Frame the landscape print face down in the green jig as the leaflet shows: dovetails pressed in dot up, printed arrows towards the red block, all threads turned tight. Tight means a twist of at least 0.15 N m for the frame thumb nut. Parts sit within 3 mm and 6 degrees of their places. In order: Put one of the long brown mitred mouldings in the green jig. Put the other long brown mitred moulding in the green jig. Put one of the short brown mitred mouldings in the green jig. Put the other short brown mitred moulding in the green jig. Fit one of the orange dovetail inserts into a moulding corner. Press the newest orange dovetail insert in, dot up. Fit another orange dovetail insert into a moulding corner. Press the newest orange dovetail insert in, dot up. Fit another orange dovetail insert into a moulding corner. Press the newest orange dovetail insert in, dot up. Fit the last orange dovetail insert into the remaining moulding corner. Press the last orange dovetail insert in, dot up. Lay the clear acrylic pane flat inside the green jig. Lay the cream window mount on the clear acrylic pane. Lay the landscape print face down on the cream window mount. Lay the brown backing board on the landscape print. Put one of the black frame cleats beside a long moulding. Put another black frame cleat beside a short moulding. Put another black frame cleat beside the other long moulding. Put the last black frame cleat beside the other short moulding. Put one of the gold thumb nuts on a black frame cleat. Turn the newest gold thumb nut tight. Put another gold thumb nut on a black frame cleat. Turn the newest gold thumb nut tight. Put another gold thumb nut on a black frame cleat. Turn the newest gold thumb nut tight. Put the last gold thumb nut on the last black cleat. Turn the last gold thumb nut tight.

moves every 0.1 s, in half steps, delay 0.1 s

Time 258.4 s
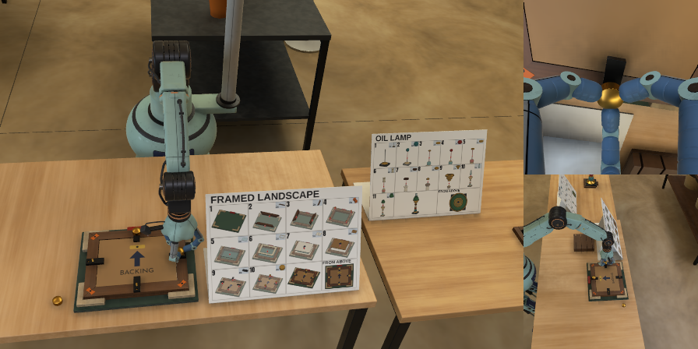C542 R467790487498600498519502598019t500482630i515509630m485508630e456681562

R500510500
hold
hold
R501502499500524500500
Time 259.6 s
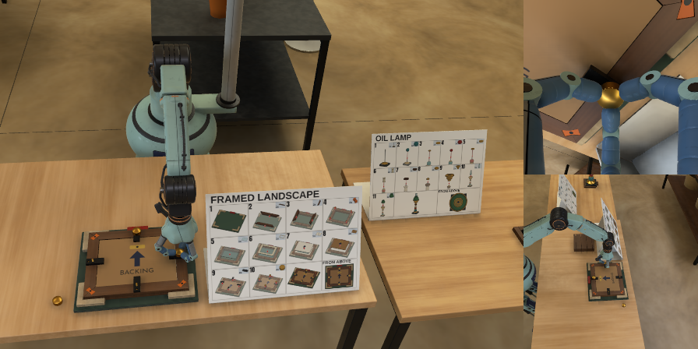C542 R467791487497600501599502516019t500482630i516508630m486509630e456683561

R499500499500614500500
R500500500500612500500t500514491m520488482
R500500500500612500500
R499500499500612500500
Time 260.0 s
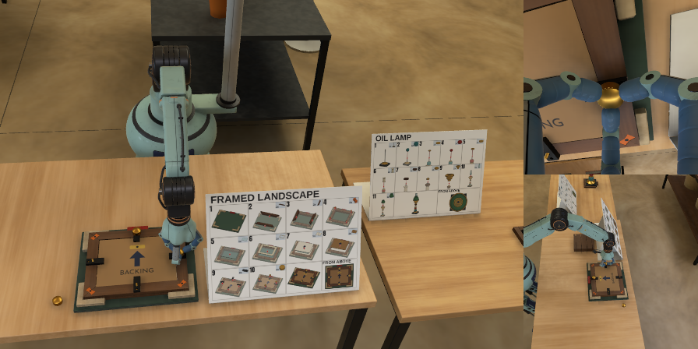C542 R467791487499600503577503436019t500482630i515508630m486508630e456684560

R499500499499614499500
R500500500499612499500
R500502500500610500500t500510494i483491487m516491487
R500500500500590500500t500504498i494497496m506496496
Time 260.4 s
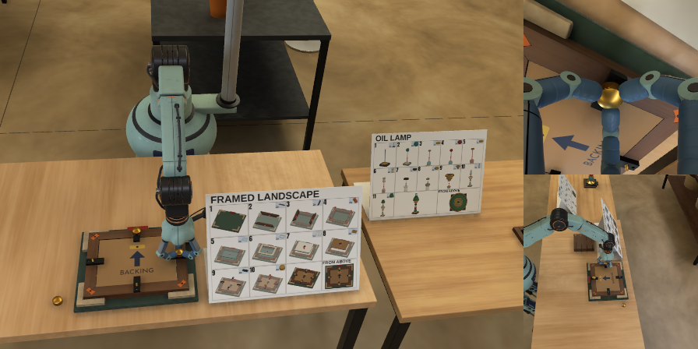C542 R467791487501600502502502400019t500482630i515508630m485508630e455684560

R500500500500562500500t500499500i501500500m499500500
R500502500499510499500t500497500i503501500m498502500
R500502500499462499500m498501500
R500500500499428499500
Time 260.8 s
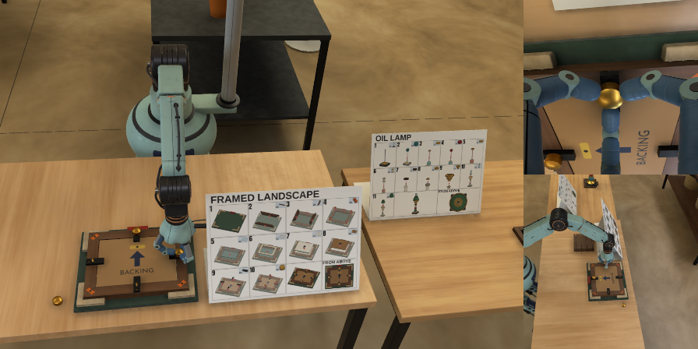C542 R467791487502600501461502408022t500480631i517509631m484509631e455683560

R500498500497408500500
R500498500497400500500t500499501i500501501m499501501
R500500500499398501500i501501501m498501501
R500500500499400501500t500499501i501502501
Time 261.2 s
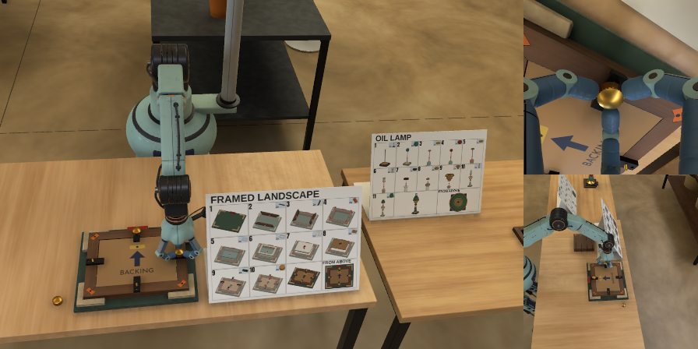C542 R467791487502600501523501403025t500479631i518509631m483510631e455683561

R501500499497400500500t500499501i501501501m498501501
R500500500499400499500i501501501
R500500500499400501500
R500498500499400501500
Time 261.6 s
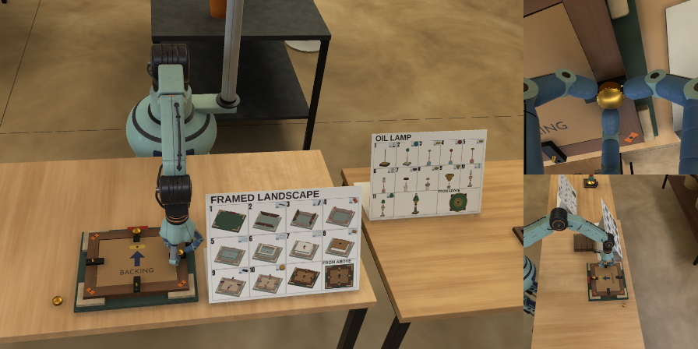C542 R467791487501600501584499446028t500478632i519511632m481511632e455683561

R501498501499400501500
R500500500499400501500
R500500500500400500500
R500500500500400500500
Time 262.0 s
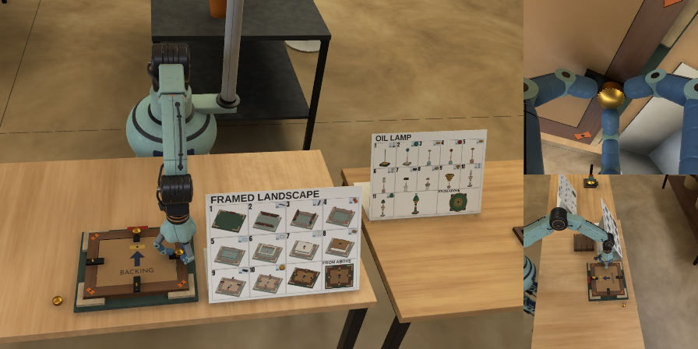C542 R467791487500600501598500519029t500478632i519511632m481511632e456683561

R500500500499402501500t500505500i496498500m504498500
R501500501499416501500
R501500501500438500500i496498500m504498500
R500500500500466500500t500503498i495497497m505497497
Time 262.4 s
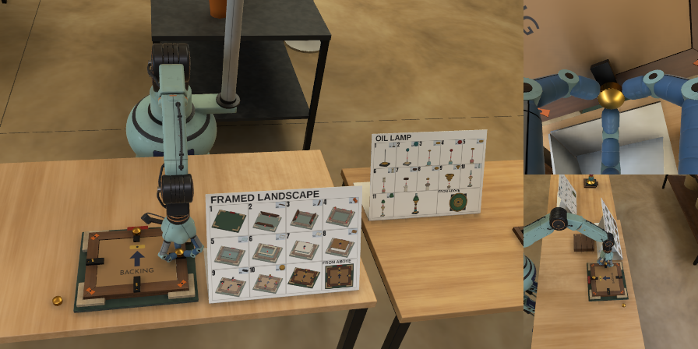C542 R467791487500600500562500578023t500481632i517510632m483510632e456683561

R500500500500490500500t500509494i488493491m512493491
R500500500500498500500t500512492i484490487m516491487
Rt500510494i487491490m514493490
Rt500509494i488492491m512494491
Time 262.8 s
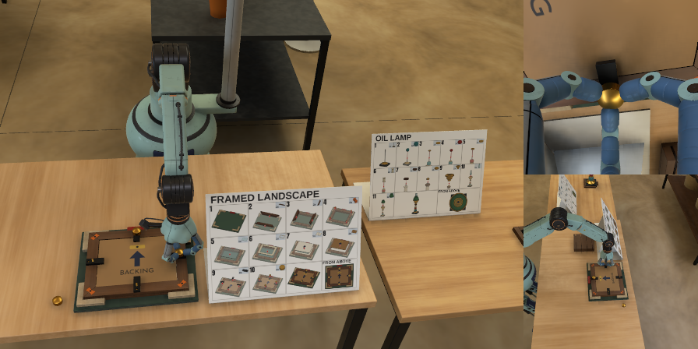C542 R467791487500600501549500587019t500483631i515509631m485508631e456683561

Rt500508495i489492492m511494492
Rt500507496i490493493m510495493
R500498500500510500500t500506496i491493494m509496494
R500498500500526500500i492494494
R500498500500550500500m508496495
R500498500500580500500
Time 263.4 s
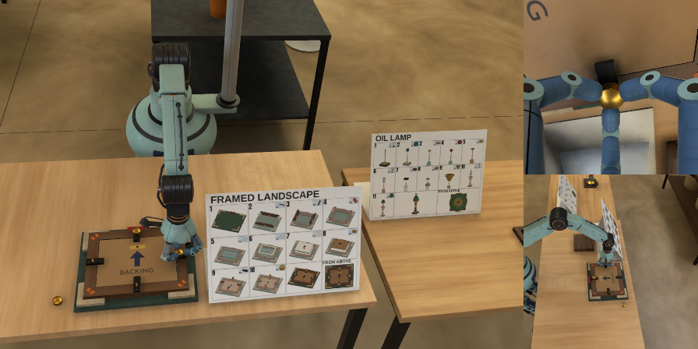C542 R467791487500600501557500582019t500483631i515509631m485509631e456683561

R500498500500598500500t500505497i492495495
R500498500500602500500
R500498500500602500500i492496495m507495496
R500498500500606500500
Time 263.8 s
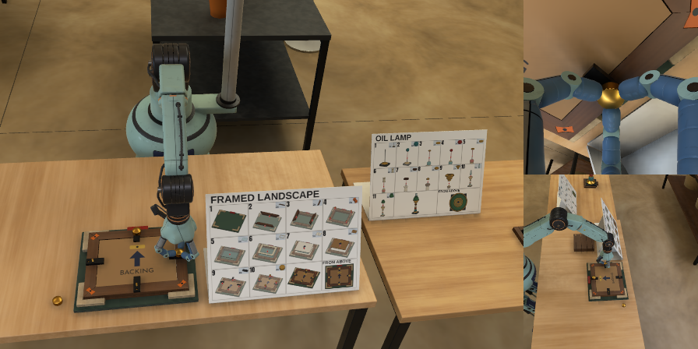C542 R467791487500600501596500528019t500482631i516508632m486509631e456683561

R500498500500606500500
R500498500500604500500
R500498500499604499500
R500498500499602499500i492497495m506495495
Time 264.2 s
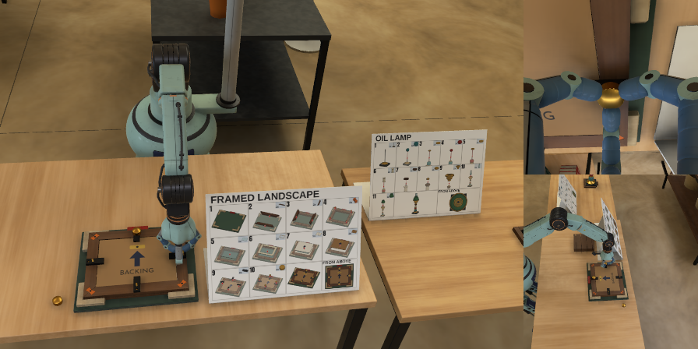C542 R467791487499600501587501451019t500482631i516508632m486509632e456683561

R500498500500604500500
R500500500501604499500
R500500500501602499500t500505497m506495496
R500498500500604500500
